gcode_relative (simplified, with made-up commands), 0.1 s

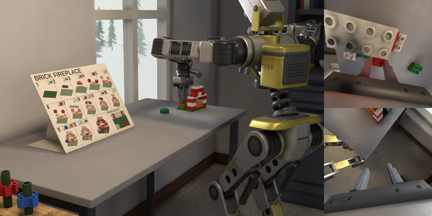R 391 -196 182, 3 23 -97, 99 -16 0, 50. L 495 109 46, 0 0 -100, -37 93 0, 31. Base. Camera -1263 1273 479, 84 -50 -22, -51 -86 0

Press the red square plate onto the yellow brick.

T2 G91 G1 X-0.2 Y0.0 Z-2.0 A0.0 B0.0 C0.0 S20.6
